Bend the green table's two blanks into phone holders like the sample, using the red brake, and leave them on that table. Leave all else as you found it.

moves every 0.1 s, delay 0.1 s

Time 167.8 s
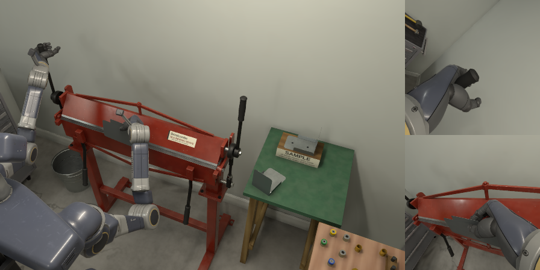C544 R420756530429564529539502592000t515543624i520553626m505552624r487551621l473550609e454779436 L337708615546503589589499454039t515480624i521425625m504426625r488425621l472423609e327758502

R498499487500497506500 L513512518
R500498487500496510500 L508511507e501507497
R502497487500495514500 L502511495e496517492
R503496486500493516500 L493508477506500495500e493530486
R502494483500493518500 L484501460507499496500t500501500e490537480
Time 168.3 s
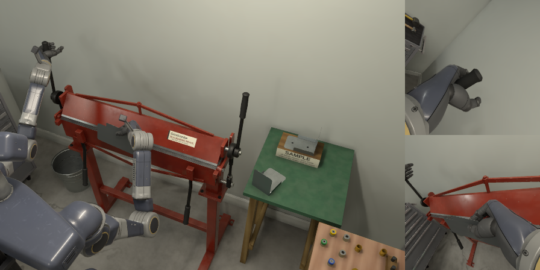C544 R419754522417551524532508594000t515543624i520553626m505552624r487551621l473550609e452785430 L339711616548504588588498452038t516479624i521425625m504426625r488425621l473423609e325763500

R501493480501493518500i499479490m500494497 L476495448507499497500t499502500e487536477
R500492479501493517500 L476495445505501498500e486532476
R501494481501493517500 L483499447503503499500e486529476
R501496483501492518500 L494502449502507499500e487525477
R501496484500492518500 L506505451501511500500e488523477
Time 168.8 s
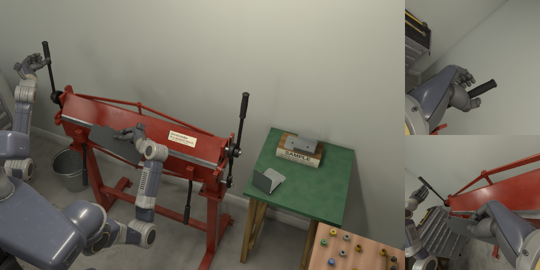C544 R419750512403520512515515598000t515542624i522552626m505552624r487551621l473550609e449791423 L329711589550495586587498450039t515480624i521425625m504426625r488425621l473423609e317779487

R501495483500493517500 L515506451499514501500e489520478
R501494483501493517500 L520507450498516501500e490517479
R500495483501493518500 L522507450498518501500
R500495483501493518500 L523507451498518501500
R500494483500493518500 L524507451498518501500
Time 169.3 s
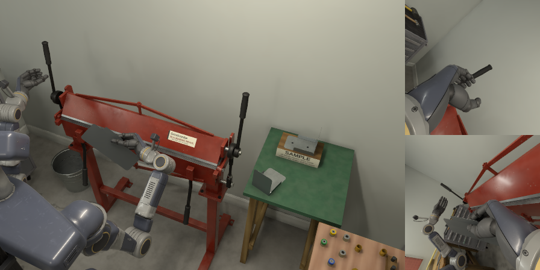C544 R419747503401486498496516599000t515542624i522552626m505552624r487551621l473550609e443795418 L339714563572498570570497428039t515480624i521425625m504426625r488425621l473423609e312788476

R500494483500492518500m500495498r501498500 L524508451498518501500
R501494484501492517500 L524507452499518501500
R501493484501493517500 L524507454499518501500e495508484
R500493484501493518500 L524507456498519501500e495506487
R500493484501493518500 L523506458498519501500e498505489
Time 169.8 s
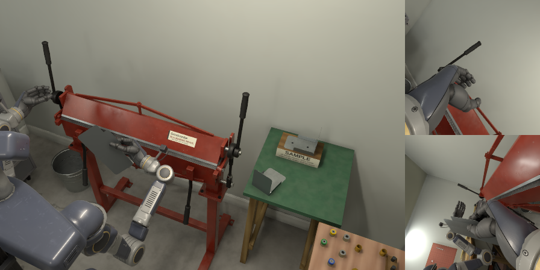C544 R420742494412455485478510597000t515543624i522553626m504552625r488551622l473550609e437799412 L352719537590500543543495410039t515480624i521425625m504426625r488425621l473423609e311793467

R501492484500493517500 L523505460498519501500
R501492484500493517500 L523505463498519501500
R501492483501493518500 L522505465499519500500
R501492484501493518500 L522504467499519500500
R501491484501493517500 L522503469498519500500
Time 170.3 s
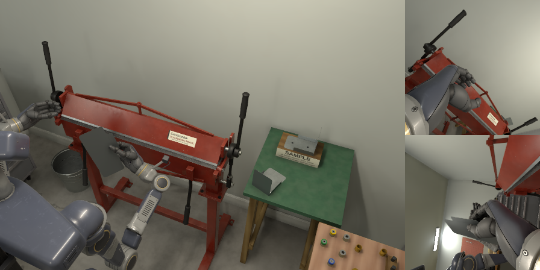C544 R421737485434429474464500593000t515543624i522553626m504552625r488551622l473550609e431801406 L365722516600502510510492401039t515480624i521425625m504426625r488425621l473423609e312795463

R500491484501493517500 L522503471498519499500
R500493486500494515500 L522504472498519499500
R500495490500496511500 L522503472499519499500
R500496494500497506500 L523503472499519499500
L523503472498519500500
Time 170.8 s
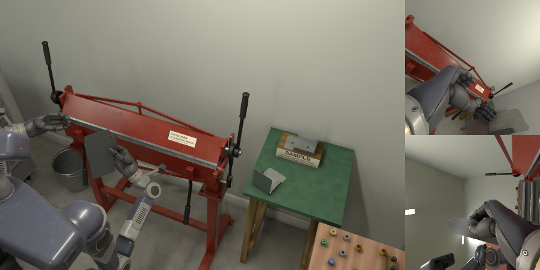C544 R422733478458415468456489589000t515543624i522553626m504552625r488551622l473550609e428803400 L377724499597500474474489404039t515480624i521425625m504426625r488425621l473423609e314796462

R500499498500500501500 L523503472498519500500
Rm500496498r500497499l501499499 L523503472499519499500
L523503473499519499500
L522503474498518499500e504499504
L519503476498515500500e503499504
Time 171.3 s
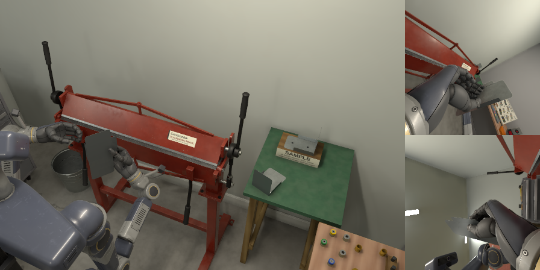C544 R422733478459415468456488589000t515543624i522553626m504552624r487551622l474549608e427803400 L390726483581498441442487420039t515480624i521425625m504426625r488425621l473423609e318796464

L513502483499511500500e504499503
L508500489500507500500
Rt504530484i497478489r501496498l500501500
hold
L500500499
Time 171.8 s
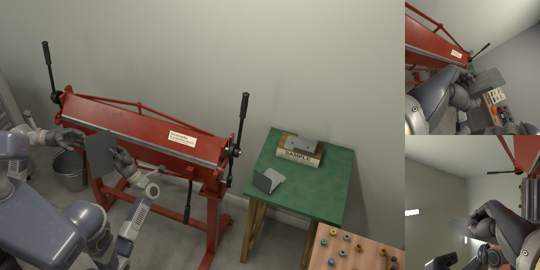C544 R422733478459415468456488589000t515543624i521553626m504552624r488550622l474550608e427803400 L395727477571497430430486430039t515480624i521425625m504426625r488425621l473423609e319796465

Rt504529485r500498499l499501500 L500500499
Lt500495500i500504500m500505500r500504500l500504500
L502500497500500499500
L504500495t500495500i500504500m500505500r500504500l500504500
L507501493501501498500t500496500i500504500m500505500r500504500l500504500
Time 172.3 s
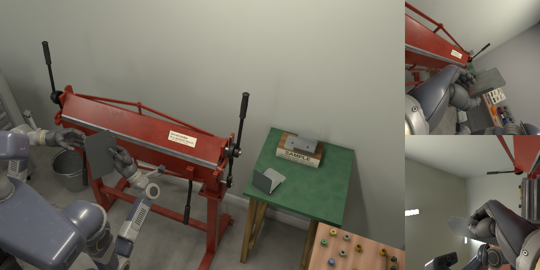C544 R422733478459415468456488589000t515543624i520553626m504552625r487550622l473551608e427803400 L395727476571496430430486430031t515476624i521429625m504430625r488429621l473426609e319796464

L510501491501502497500t500496500m500505500r500504500l500504500
L511501490501502497500t500496500i500504500m500505500r500504500l500505500
L511501490501501497500t500496500m500505500r500504500l500505500
L511502490500501498500t500496500i500504500m500505500r500504500l500505500
L509501490500501498500t500496500m500505500r500504500l500506500
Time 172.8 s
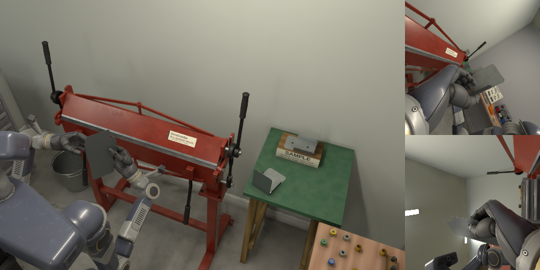C544 R422733478459415468456488589000t515543624i520553626m504552625r487550622l473551608e427803400 L401728472569494428428491431019t515470624i521434625m504438626r488435621l472434609e322798460

L506501493501501498500t500496500i500504500m500506500r500504500l500506500
L504500496t500496500i500504500m500506500r500504500l500506500
Lt500496500m500506500r500504500l500506500
Lt500496500i500504500m500505499r500504500l500506500
Lt500495500i500504500r500504500l501505500
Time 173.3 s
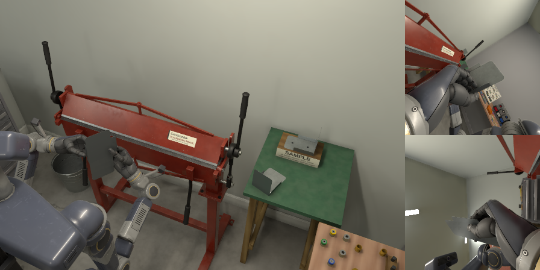C544 R422733478459415468456488589000t515543624i520553626m504552624r487550622l473551608e427803400 L404728469568493427427493432005t515464624i521440625m504447626r488441621l472443610e323799459

Lt500495500i500504500m500502500r500504500
Rt503529485 Lt499500500i500504500m500501500r500504500
Lt500501500i500504501r500504500
Li500504500m500500499
Lt500494498i500502499m500502499r500505500l500503500
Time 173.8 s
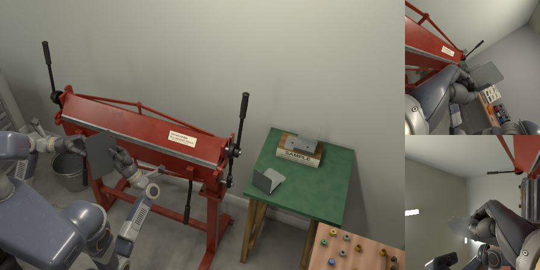C544 R422733478459415468456488589000t515543624i520553626m504552624r487550622l473551608e427803400 L403728469568493427427493432001t515463625i521446626m504448626r488448621l473447610e323799459

Lt502481493i499506496m501505497
Lt503471487i499511494m501508496r500503498
Lt504468484i499513493m501510495r501506497
R499499499 Lt504470485i499513494l501502499
R499500500t501518492i499485494m500498499r500499500 L500501499
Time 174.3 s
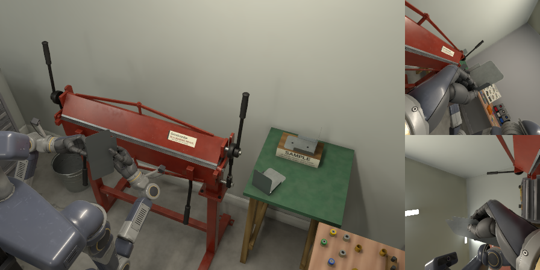C544 R422733478459414468456488589000t515543624i520553626m504552625r487550622l473551608e427803400 L403728469568493427427493432000t516459624i522449624m505449625r487449622l473450610e323799459

R500501500501500500500t500503499i500497499m500499500r500499500 L500502500t503470485
R500501500t500499500i501501500m500501500r500501500l500501500 L500502501
R500501501t501498500i501502500m500503500r500503500l500503500 L500502501
R500501501t500497500i500504500m500504500r500505500l500504500 L500502501
R500502501t500494500i500508500m500506500r500507499l499508500 L500502501i498516493r500502499
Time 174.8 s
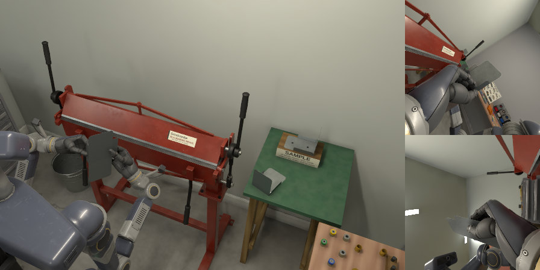C544 R423734479459415468456488589000t515540624i520556626m504554625r487552622l473553608e428803401 L404729470568493427427493432000t516458624i522447625m505451624r488453620l473451609e323799458

R500503501t500486500i500513499m500512500r500512500l499512501 L500502501
R501505502t500482500i500516499m500517500r501515500l499517501 L501502501
R504509503 L501502501t499471485i493515492m500507496r501502499
R507515505t500492500r500510500l501511500 L500502501
R509519507i501502500 L500502501
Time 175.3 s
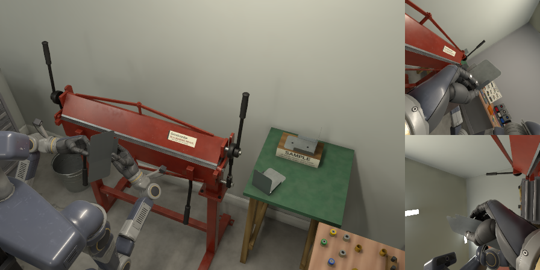C544 R424738480459415468455488589037t514521624i520574625m504573625r488570621l472572609e428802402 L404731471568493427427492432000t518459624i528449624m505451624r488453621l473451609e323799457

R510521508 L500501501
R512519507499501499500 L500502500501500500500i491515492m500506497
R516513505498504498500 L500506500503499501500
R520506503497508497500 L500511500506497502500
R524499500495511495500 L499518500511496504500i492517491r500503498
